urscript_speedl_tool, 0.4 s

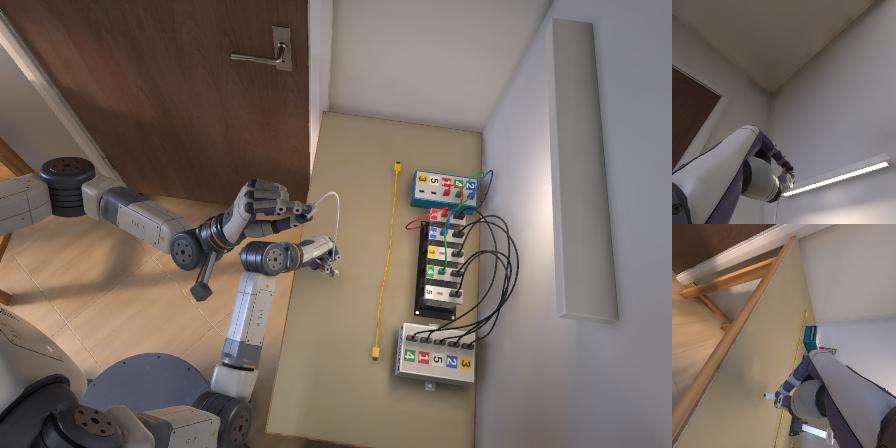R 33 1152 391, 54 78 -32, 44 6 90, 0, tips 12 40 126, 17 47 124, 6 44 65, -10 41 58, -21 41 52. L -22 722 335, 100 -8 2, 8 97 -24, 0, tips 15 -38 124, 16 -56 126, 7 -45 63, -10 -43 56, -22 -41 51. Base. Camera 2000, 4 91 40, 100 -4 0

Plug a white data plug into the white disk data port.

speedl(in_tool([0.006, 0.001, 0.008, 0.00, 0.00, 0.00]), a=5) # right
rq_move(255) # right
set_thumb([0.000, 0.000, 0.000]) # right
set_index([0.000, 0.000, 0.000]) # right
set_middle([0.000, 0.003, -0.002]) # right
set_ring([0.000, 0.000, 0.000]) # right
set_little([0.000, 0.000, 0.000]) # right
speedl(in_tool([0.000, 0.000, 0.000, 0.00, 0.00, 0.00]), a=5) # left
rq_move(255) # left
set_thumb([0.000, 0.000, 0.000]) # left
set_index([0.000, 0.000, 0.000]) # left
set_middle([0.000, 0.000, 0.000]) # left
set_ring([0.000, 0.000, 0.000]) # left
set_little([0.000, 0.000, 0.000]) # left
set_base([0.000, 0.000, 0.000])
